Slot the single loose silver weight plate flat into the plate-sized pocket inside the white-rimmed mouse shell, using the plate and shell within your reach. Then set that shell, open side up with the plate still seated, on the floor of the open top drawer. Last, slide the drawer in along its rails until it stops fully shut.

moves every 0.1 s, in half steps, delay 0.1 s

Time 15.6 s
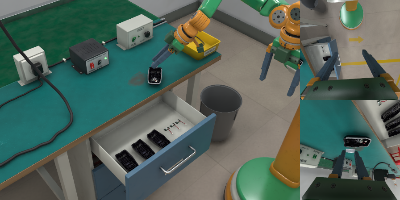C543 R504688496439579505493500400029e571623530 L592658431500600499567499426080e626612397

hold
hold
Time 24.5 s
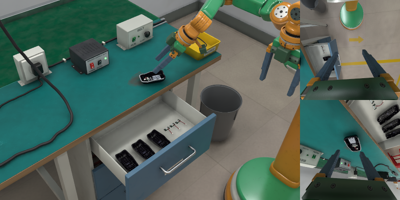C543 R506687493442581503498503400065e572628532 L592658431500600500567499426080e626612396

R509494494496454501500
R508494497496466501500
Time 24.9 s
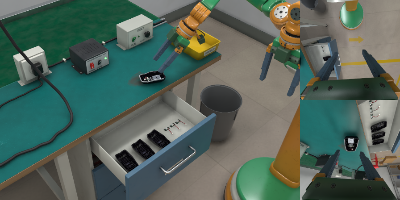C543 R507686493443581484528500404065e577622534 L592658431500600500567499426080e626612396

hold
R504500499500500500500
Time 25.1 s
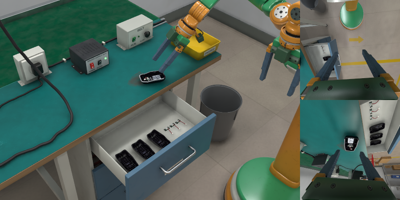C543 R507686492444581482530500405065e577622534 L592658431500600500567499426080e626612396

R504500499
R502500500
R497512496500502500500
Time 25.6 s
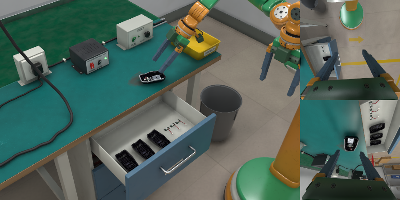C543 R506688492444581483529500404065e575624533 L592658431500600499567499426080e626612396

R491532495498504500500
R495532495498504500500
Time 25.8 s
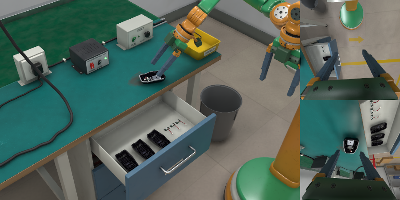C543 R505691492444581484528500404065e574625533 L592658431500600500567499426080e626612396

R500532498
R502528500
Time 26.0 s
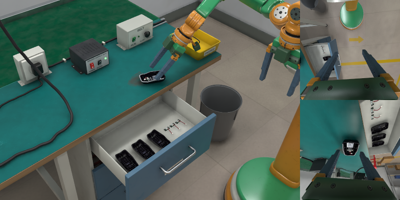C543 R504695491444581484526499404065e573627532 L592658431500600500567499426080e626612396

R504522499
R504512499
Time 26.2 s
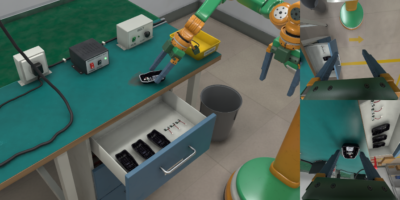C543 R504698491444581484526499403065e572628532 L592658431500600500567499426080e626612396

hold
hold
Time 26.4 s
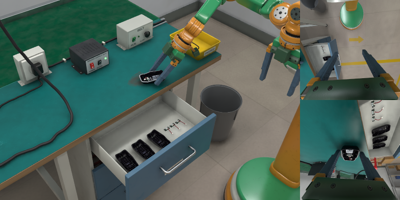C543 R504700491443581484526499403065e572629531 L592658431500600500567499426080e626612396

hold
R502500500500500500496
hold
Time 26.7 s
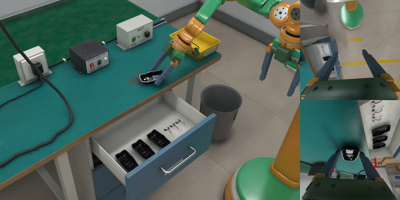C543 R504700491444581484526499403065e572629531 L592658431500600500567499426080e626612396

hold
R504498499500500500496
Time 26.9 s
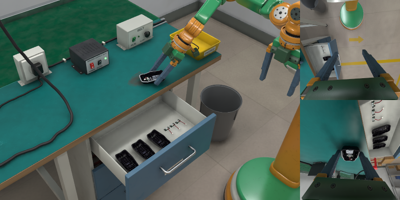C543 R504700491444581484526499403061e572629531 L592658431500600500567499426080e626612396

hold
R502498500500500502496
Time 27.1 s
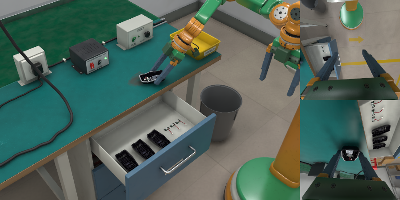C543 R504700491444581484526499403057e572629531 L592658431500600500567499426080e626612396

hold
R504500499500500500496
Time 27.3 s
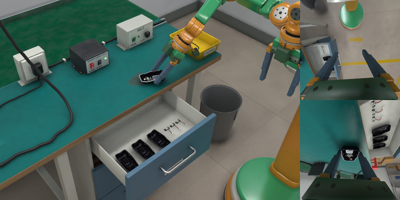C543 R504700491443581484526500403053e572629531 L592658431500600500567499426080e626612396

hold
R504498499500500500496
R506488499
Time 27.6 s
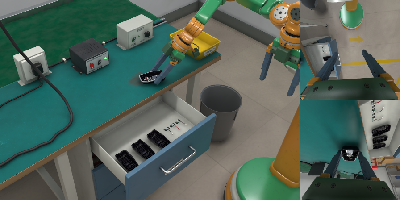C543 R504700491443581484526499403052e572629531 L592658431500600500567499426080e626612396

R510470500
R521460494500508500500
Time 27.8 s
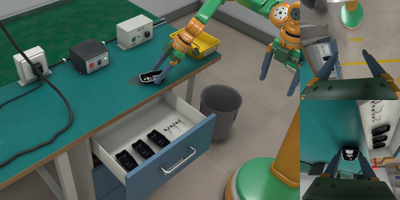C543 R504699491443581484526499403052e572629531 L592658431500600500567499426080e626612396

R531458482500520498500
R536470472499530496500
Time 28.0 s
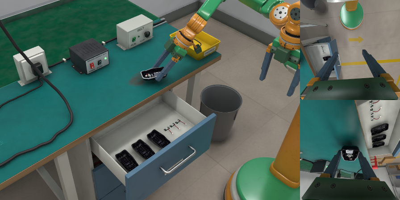C543 R507694490443581487522499402052e573626532 L592658431500600499567499426080e626612396

R534486464499538496500
R534498460499542496500
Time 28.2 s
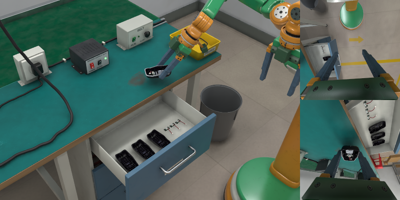C543 R511691487443582494509499400052e570630530 L592658431500600499567499426080e626612397

R534504460499542496500
R534506462499542496500
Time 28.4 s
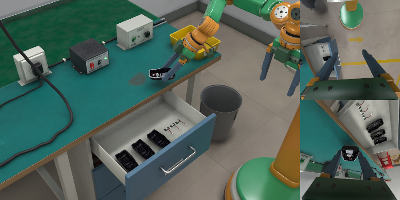C543 R513691483444583501497499400052e568634528 L592658431500600499567499426080e626612397

R536506461499542496500e462558431
R538504461499542496500e466548423
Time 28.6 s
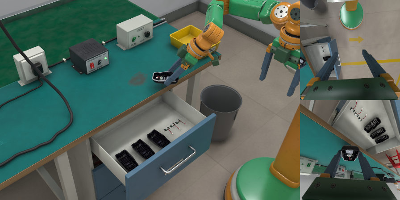C543 R517692479446584509482499402052e563641522 L592658431500600499567499426080e626612397

R536504463499540496500e472536422
R533504468499536496500e480522432
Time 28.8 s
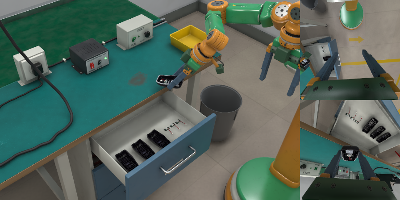C543 R520693474449584517466499406052e560646513 L592658431500600499567499426080e626612397

R528504473499530496500e485506446
R521504478500522498500e489498457
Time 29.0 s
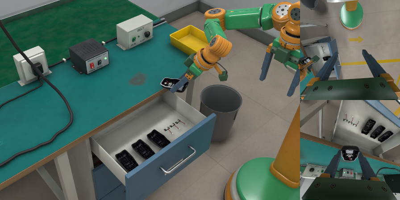C543 R524693471453585524453499412052e557649506 L592658431500600499567499426080e626612397

R516502485500514498500e491492473
R511500492500508498500e495492485
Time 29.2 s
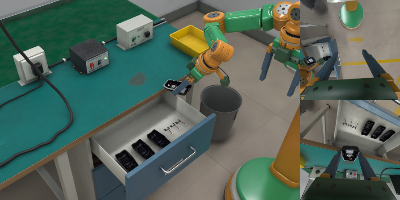C543 R526694468456585528445500416052e556649501 L592658431500600499567499426080e626612397

Re499498494
R502498500500502500500
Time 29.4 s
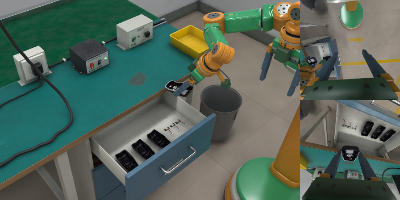C543 R527694467458586530442500418052e555648499 L592658431500600499567499426080e626612397

hold
hold
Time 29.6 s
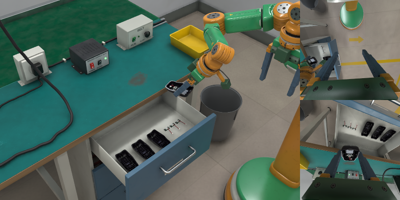C543 R527694467458586530442500419052e555648499 L592658431500600499567499426080e626612397

R505522503e501500506
R507544505e501502508
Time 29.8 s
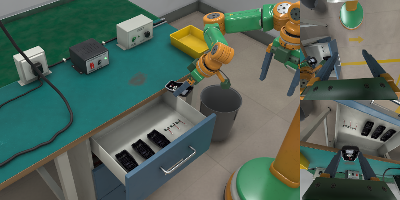C543 R527694467458586530442500419052e555648499 L592658431500600500567499426080e626612397

R507560507e505514505
R505566507498500500500e507520507
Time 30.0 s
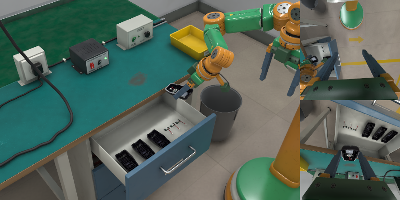C543 R527700468458585531442500419052e556649500 L592658431500600500567499426080e626612397

R504572510498500502500
R498570514
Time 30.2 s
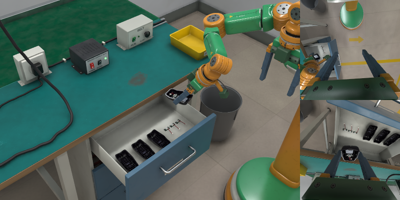C543 R528706468458585531441500419052e556650500 L592658431500600500567499426080e626612397

R491568518
R482562523
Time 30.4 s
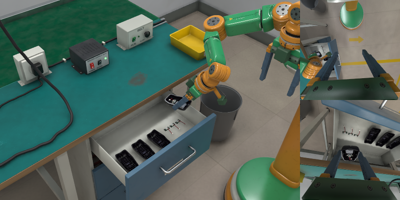C543 R527714470457585531441500419052e557653501 L592658431500600500567499426080e626612397

R471556529
R463550533
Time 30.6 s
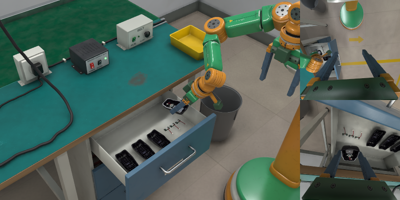C543 R525722473457585531442500419052e558655502 L592658431500600500567499426080e626612397

R461548535500500502500
R461546535501500504500
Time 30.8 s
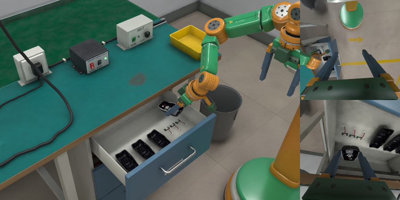C543 R521727477457585531442500419052e559656503 L592658431500600500567499426080e626612397

R463546531503500508500
R468544526506500509500
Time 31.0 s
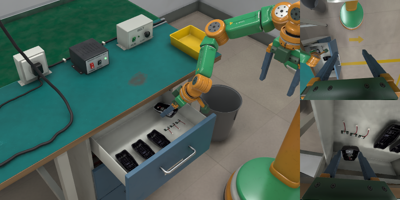C543 R515734482456584532441500419052e560659502 L592658431500600500567499426080e626612397

R479536518505500507500
R488528512503500506500
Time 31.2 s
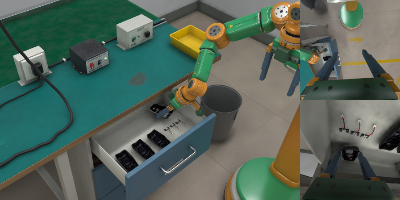C543 R512738484454582533441500419052e561661501 L592658431500600499567499426080e626612397

R493520507
R497514505
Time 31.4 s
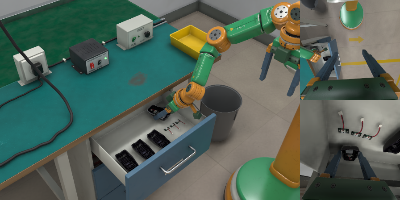C543 R511741485452581534442500419052e562663499 L592658431500600500567499426080e626612397

R501512504
hold
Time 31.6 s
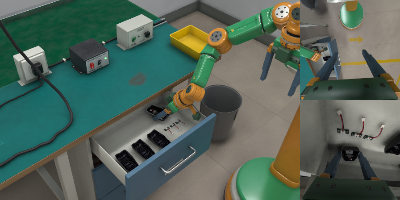C543 R510742485451580534442499419053e562664498 L592658431500600500567500426080e626612397

hold
hold
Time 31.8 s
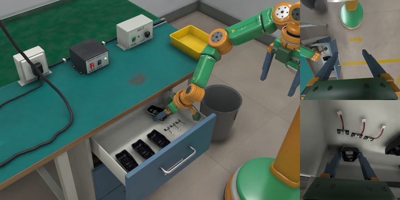C543 R510743486451580535442500419052e562664498 L592658431500600500567500426080e626612397

R500504502498500500513
hold
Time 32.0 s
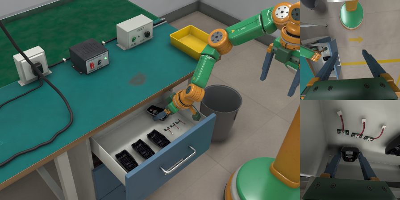C543 R510743485451580534442499419056e562664498 L592658431500600500567500426080e626612397

hold
hold
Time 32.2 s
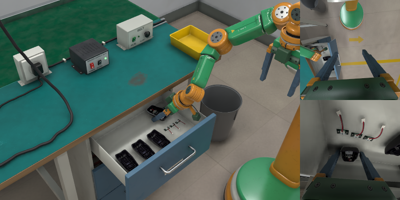C543 R510743485451580534442500419064e562664498 L592658431500600500567500426080e626612397

R503502504
R504484501
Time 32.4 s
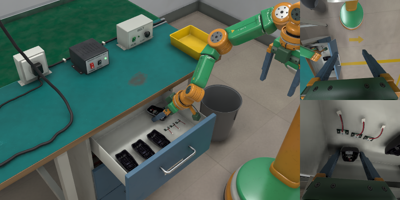C543 R510743486451580534442500419064e562663498 L592658431500600500567500426080e626612397

R508462497
R519440482
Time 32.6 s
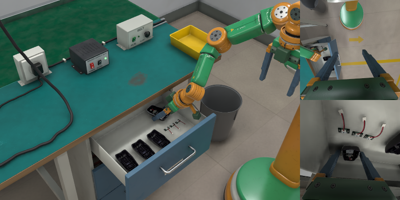C543 R511739486452581534442499419065e561662501 L591658432500600499567499426080e626612397

R535428470
R548424461
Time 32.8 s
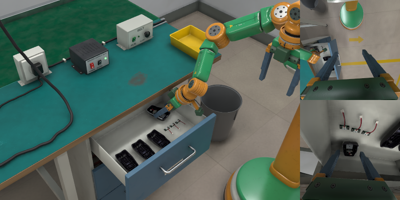C543 R514732482451581534442499419065e560659503 L592658431500600500567499426080e626612397

R553426456502500500500
R553428452504496501500 L502500502
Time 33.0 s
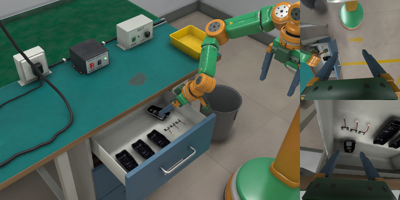C543 R520724477451581534442499419065e560657503 L592658431500600500567499426080e626612397

R552432450506488501500e489488473
R542448446512472500500
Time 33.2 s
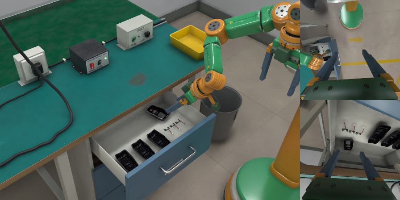C543 R525717472450580533446500416065e559656501 L592658432500600500567499426080e626612397

R528466440518456499500
R519482442520448501500
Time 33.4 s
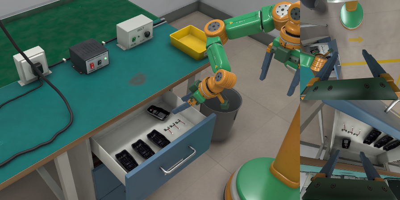C543 R528713465445578529460506409065e558656497 L592658432500600499567499426080e626612397

R511492447520446501500
R508498450518444501500
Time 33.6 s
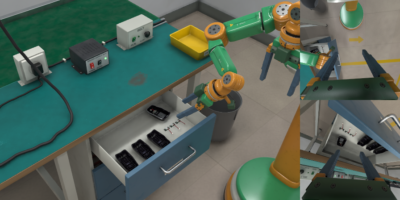C543 R529712461440576525474511404065e558656495 L592658431500600499567499426080e626612397

R508500450518444501500
R508498450520446501500
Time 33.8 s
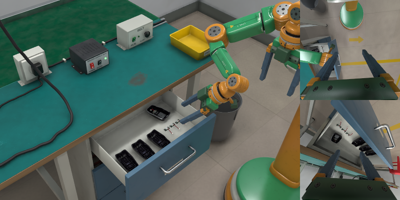C543 R530712456436575518495518402065e558656493 L592658432500600499567499426080e626612397

R507498448520446501500
R509500448518444501500e494486487
